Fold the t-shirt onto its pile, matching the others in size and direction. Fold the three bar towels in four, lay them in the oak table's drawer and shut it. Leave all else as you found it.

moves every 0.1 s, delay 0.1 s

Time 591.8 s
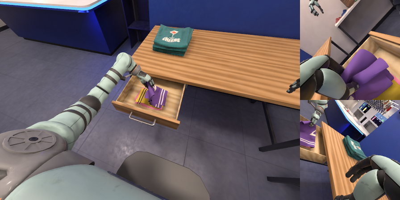C556 R616571295490597522456476587038t513514605i518565605m503565605e629564200 L492621353518598494408519533000t516462602i513450605m504453605e428593304 E520548

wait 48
L494502501500500499500
L489507503
L487510505500500499500
L485512506
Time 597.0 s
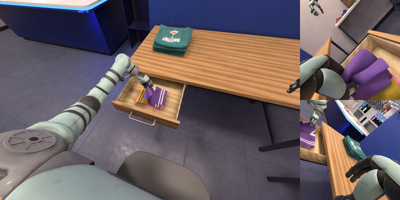C556 R616571295490597522456476586038t513514605i518565605m503565605e629564200 L488625355519598493408520533000t516462602i513450605m504453605e427593303 E520548

L483513506501500498500
L482514506
L482516506500500499500
L482517506501500499500
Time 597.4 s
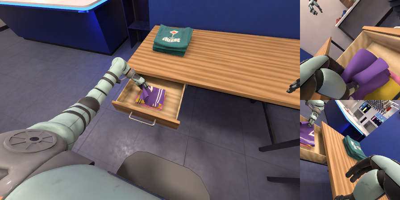C556 R616571295490597522456476586038t513514605i518565605m503565605e630564200 L481632358522597493408523533000t516462602i513450605m504453605e427593303 E520548

L483517506501500499500
L484517506501499499500
L485515505502499499500
L486514504
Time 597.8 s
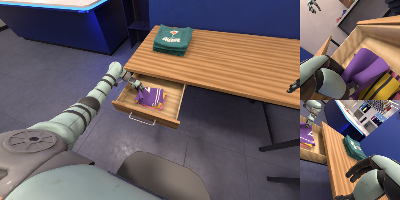C556 R616571295490597522456476587038t513514605i518565605m503565605e629563200 L474640361524597495409524533000t516462602i513450605m504453605e428593303 E520548

L488512503501500499500
L491510503
L494505501501500500500
hold
